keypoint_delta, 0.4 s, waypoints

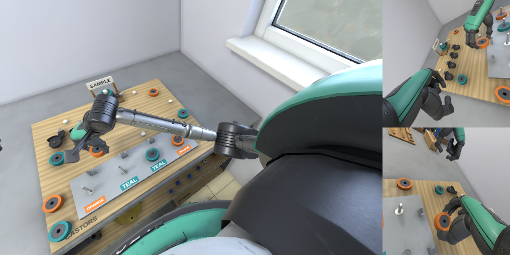R -287 452 230, -1 100 0, -97 -1 24, 43, tips 15 16 124, 23 74 126, 6 73 125, -10 40 60, -21 41 54. L -515 399 155, 1 100 -1, -26 0 -97, 12, tips 17 -28 107, 17 -66 108, 7 -44 74, -10 -40 66, -22 -39 59. Base. Camera 554, 4 81 58, 100 -5 0

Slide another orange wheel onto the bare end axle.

R490490411486500502514500494t501519497i499492499m500491498r500501497l500500498 L500500500501500505499500496t500501501i501500500m500500500r500500500l500500500 B500500500
